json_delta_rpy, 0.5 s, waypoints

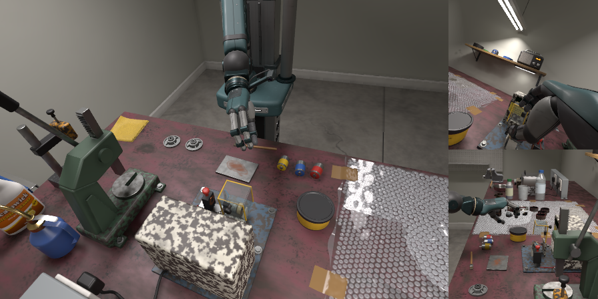R 595 246 1047, 48 44 -76, 84 1 55, 42, tips 15 19 124, 21 76 126, 4 76 125. Camera 1002 410 1452, -62 -37 -69, -40 91 -12

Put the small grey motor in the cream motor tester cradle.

{"done": true}
